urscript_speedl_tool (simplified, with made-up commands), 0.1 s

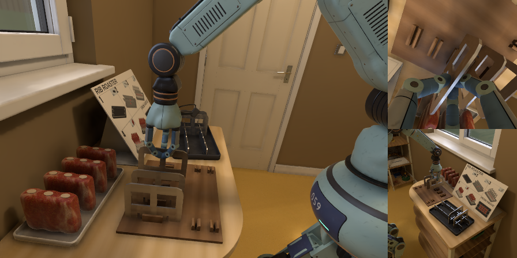R -57 303 503, 0 100 0, -3 0 -100, 0, tips 0 -10 145, 4 4 145, -6 4 144. Base. Camera 435, 4 40 92, 99 -10 0

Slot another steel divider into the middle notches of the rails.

speedl(in_tool([0.046, -0.191, -0.045, 0.00, 0.00, 0.00]), a=5)
rq_move(197)
set_thumb([0.000, 0.000, 0.000])
set_index([0.000, 0.000, 0.000])
set_middle([0.000, 0.000, 0.000])
set_base([0.000, 0.000, 0.00])
